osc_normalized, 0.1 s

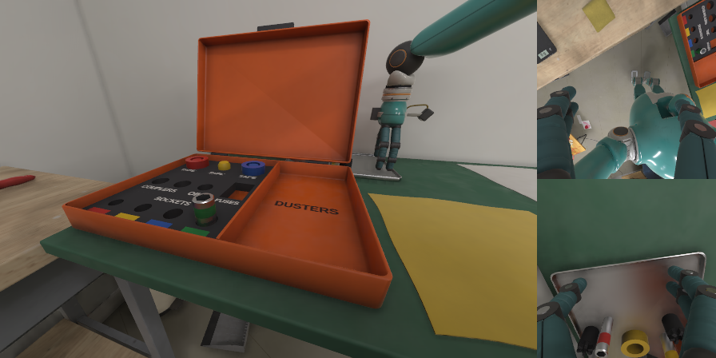R 318 -630 929, 0 -1 -100, -43 90 -1, 108, tips 0 -63 145, 12 62 146, -12 62 146. L 290 234 1352, 0 0 -100, 0 -100 0, 126, tips 0 75 145, 12 -74 147, -12 -74 147. Base. Head -43 23. Camera 176 -63 1071, 67 -63 -39, -68 -73 0

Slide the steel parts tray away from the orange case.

[0.000, 0.000, -0.014, 0.000, 0.000, 0.000, -0.72, 0.000, 0.000, 0.000, 0.000, 0.000, 0.000, 0.000, 0.000, 0.000, 0.000, 0.000, 0.000, 0.000, 0.000, 0.000, -1.00, 0.000, 0.000, 0.000, 0.000, 0.000, 0.000, 0.000, 0.000, 0.000, 0.000, 0.000, 0.000, 0.000, 0.000]
